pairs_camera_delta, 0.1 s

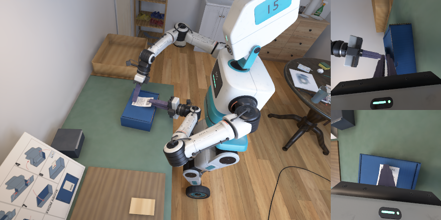R -178 -61 1016, -34 82 46, 12 -45 88, 0. L -79 -46 1012, -90 -25 36, 9 69 72, 8. Base. Camera 826, 11 -66 -74

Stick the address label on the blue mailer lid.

R: position x=-1 y=+1 z=+2 rotation rx=+0.1 ry=+0.0 rz=+0.0 | L: position x=+4 y=+4 z=-3 rotation rx=-0.2 ry=+1.3 rz=+1.5 grip=+1
